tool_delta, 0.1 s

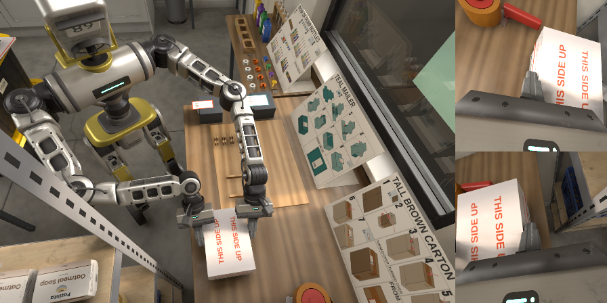R -57 827 194, 15 77 -62, -98 4 -19, 0. L 109 826 220, 0 77 -64, -99 -8 -9, 0. Base. Camera 948, 3 84 55, 100 -4 0

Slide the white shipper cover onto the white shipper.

R500496498501500500500 L500508503499500500500
